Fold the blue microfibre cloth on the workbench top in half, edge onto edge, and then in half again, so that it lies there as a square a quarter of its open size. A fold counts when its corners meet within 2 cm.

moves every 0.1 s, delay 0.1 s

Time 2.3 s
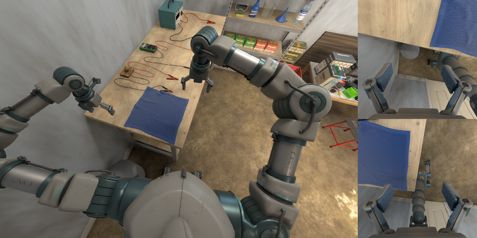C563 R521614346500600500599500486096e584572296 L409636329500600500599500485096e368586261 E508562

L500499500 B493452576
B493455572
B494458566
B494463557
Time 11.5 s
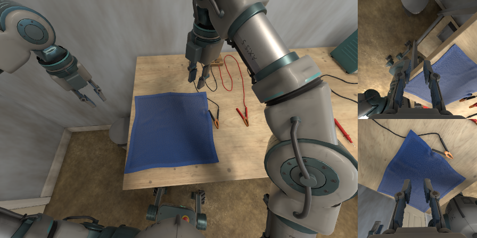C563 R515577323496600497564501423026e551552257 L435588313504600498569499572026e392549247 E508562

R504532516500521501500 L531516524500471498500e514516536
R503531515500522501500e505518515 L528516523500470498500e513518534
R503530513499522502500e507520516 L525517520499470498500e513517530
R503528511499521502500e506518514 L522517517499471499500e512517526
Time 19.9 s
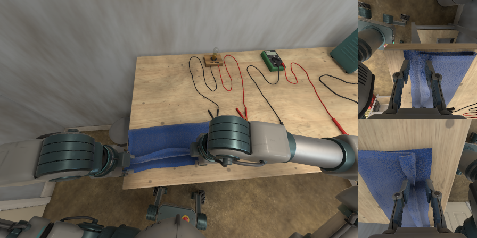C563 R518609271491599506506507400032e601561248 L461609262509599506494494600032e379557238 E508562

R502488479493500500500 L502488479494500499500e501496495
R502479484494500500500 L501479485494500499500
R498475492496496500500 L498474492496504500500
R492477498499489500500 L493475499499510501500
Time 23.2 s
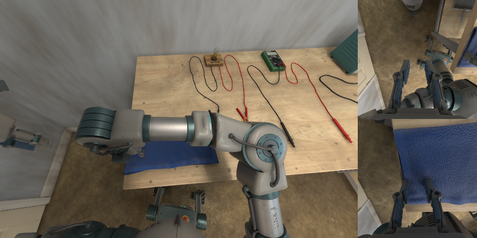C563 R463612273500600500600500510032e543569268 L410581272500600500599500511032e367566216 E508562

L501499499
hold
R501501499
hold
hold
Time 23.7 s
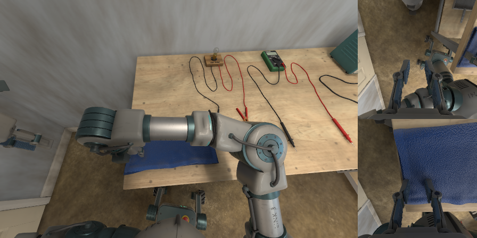C563 R463612273500600500600500510032e543569268 L410582272500600500599500511032e367566216 E508562

R501501499500500500490
R502501499500500500490
R502501499500500500490
R503501499
hold
R503499499500500500490
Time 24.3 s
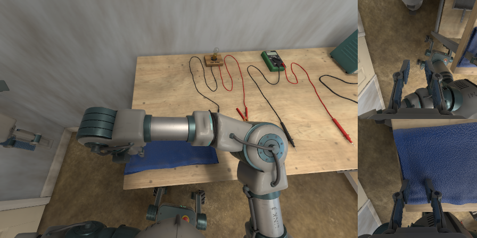C563 R464612273499600500600500510028e544569269 L410582272500600500599500511032e367566216 E508562

R504492499500500500490
R506483499500500500490
R510472500500500500493
R514467500500500500495
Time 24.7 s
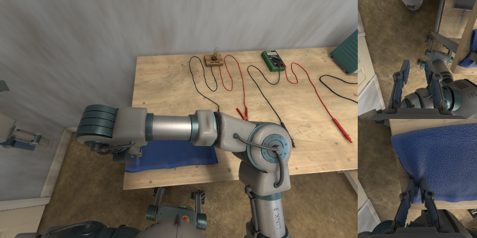C563 R465609273500600500600500510010e545568268 L410582272500600500599500511032e367566216 E508562

R511478499
R504491499
hold
hold
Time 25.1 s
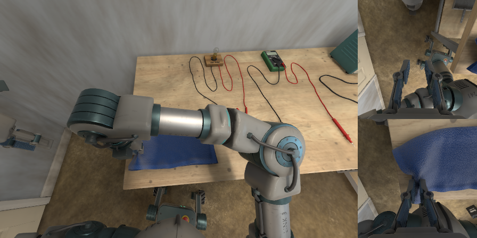C563 R469600274499600500600501510008e547564266 L410581272500600500599500511032e367566216 E508562

hold
hold
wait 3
R511489500500500504500
R522479501499500509500
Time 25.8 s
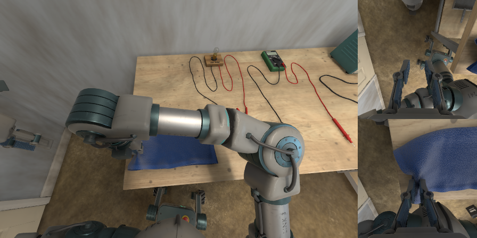C563 R469600274500600500600500510008e547564266 L410582272500600500599500511032e367566216 E508562

R536475503499500514500
R546479504498500516500e562511502
R552487506498500517500e569520500
R554496506498500517500e568530498
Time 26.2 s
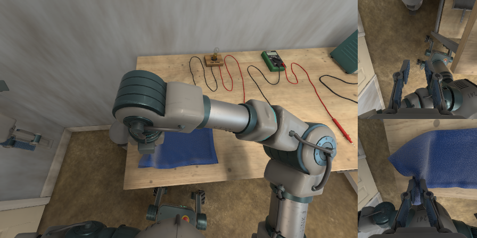C563 R483591275482598499598518510007e568566267 L410582272501600500599499511032e368566216 E508562

R553507506498500516500e566537494
R552515506498500514500
R549521504498500513500
R546525503498500512500
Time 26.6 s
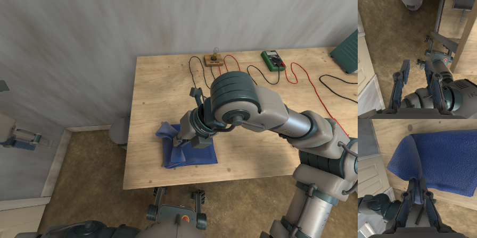C563 R505594279459591497591541509007e596581264 L410582272500600500599499511032e367566216 E508562

R538524503498500509500
R529520502499500507500
R520515501500500505500
R514511500500500503500
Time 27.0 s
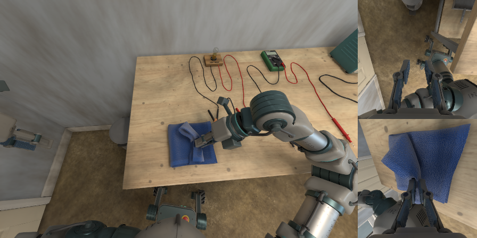C563 R521604280445584495583555508007e615598255 L409582272500600500599500511032e366567216 E508562

R507505500
hold
hold
R501499499
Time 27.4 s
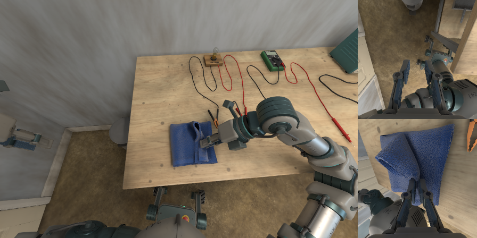C563 R524608281443582495582557508007e618601252 L409582272500600500599500511032e366567216 E508562

hold
hold
hold
R501499499
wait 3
R502499499500500501517
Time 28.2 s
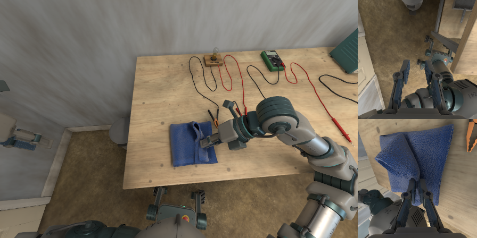C563 R524608281443582495582557508007e618602252 L409582272500600500599500511032e366567216 E508562

R504498499
R509495500500500500500e504499496
R515491500e505497494
R525484501500500498500e506495492
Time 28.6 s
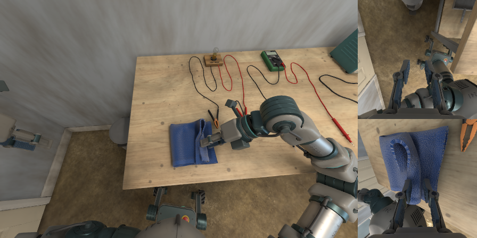C563 R527607281443582495582557508024e619601251 L409582272500600500599500511032e366566216 E508562

R532478502500500496500e506491491
R534474501501500493500e502483493
R533473502501500490500
R531470502501500488500
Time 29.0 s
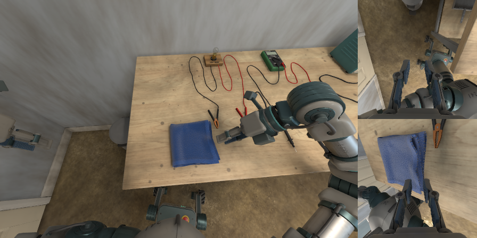C563 R538599282447585495585553508024e622597247 L409581272500600500599500511032e366567216 E508562

R528470501501499489500e494475500
R523473501501499491500e495472494
R517478500501500493500e496475493
R510487499500501495500e496485497
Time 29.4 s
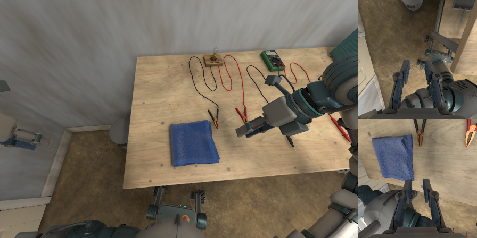C563 R551586284462592496592538509024e620587245 L409582272500600500599500511032e366567217 E508562

hold
hold
R500498499
hold
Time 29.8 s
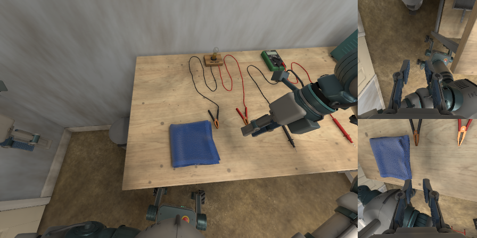C563 R552584283465593496593536508024e619582243 L409581271500600500599500511032e366566216 E508562

hold
hold
hold
hold
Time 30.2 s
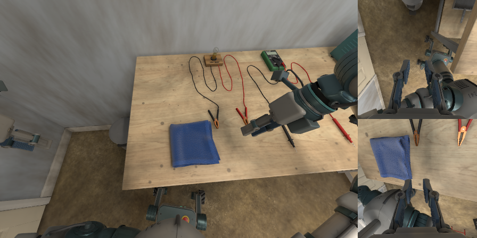C563 R552584283465593496593536508024e619582243 L409581272500600500599500511032e366566216 E508562

hold
hold
hold
hold
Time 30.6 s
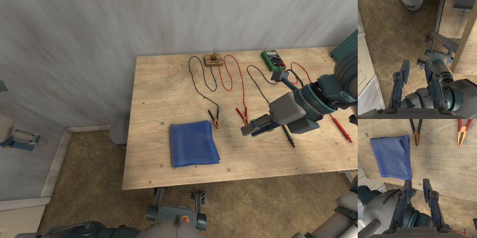C563 R552584283465593496593536508024e619582243 L409581272500600500599500511032e366566216 E508562

hold
hold
hold
hold
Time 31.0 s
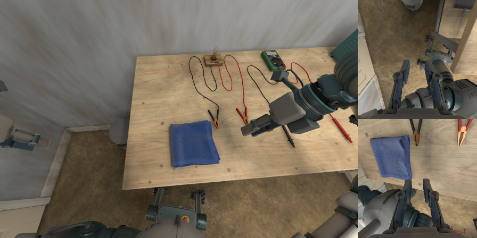C563 R552584283465593496593536508024e619582243 L409581272500600500599500511032e366567216 E508562

done
